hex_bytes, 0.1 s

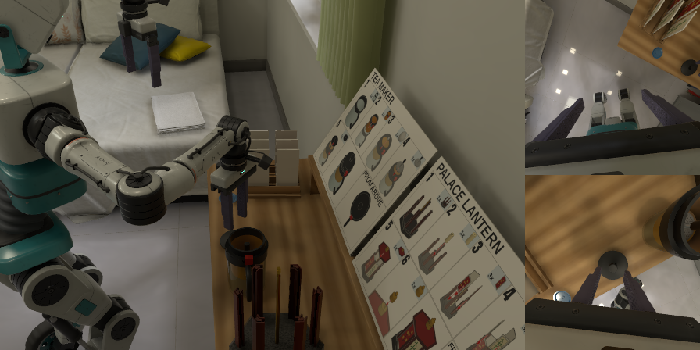R -68 843 1048, 0 100 0, -55 0 -84, 50. L -333 585 1368, 0 100 0, 65 0 -76, 128. Base. Camera 926, 0 56 83, 100 0 0

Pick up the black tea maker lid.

8008008368008008009C2800800800800800800000800800800
